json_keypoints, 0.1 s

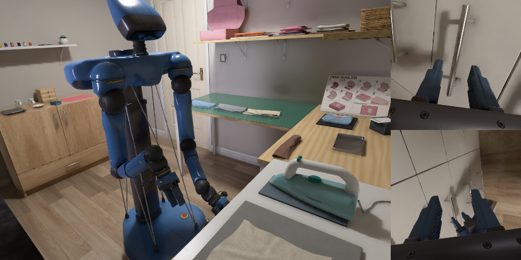R 426 -206 769, 53 0 -85, -85 0 -53, 45. L 571 6 586, 85 0 -53, 53 0 85, 39. Base. Camera 1012 -723 1380, -63 69 -36, 76 65 -6
{"right": {"points": [362.4, -206.1, 871.2, 453.4, -206.4, 786.5, 398.2, -206.4, 752.1]}, "left": {"points": [469.2, 5.7, 649.6, 586.7, 6.2, 611.3, 555.7, 6.0, 561.3]}, "base": [0.0, 0.0, 0.000]}

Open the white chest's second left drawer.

{"right": {"points": [362.0, -206.0, 871.2, 453.1, -206.3, 786.6, 397.9, -206.3, 752.2]}, "left": {"points": [472.9, 6.3, 647.4, 590.3, 6.8, 609.0, 559.2, 6.6, 559.1]}, "base": [0.0, 0.1, 0.000]}
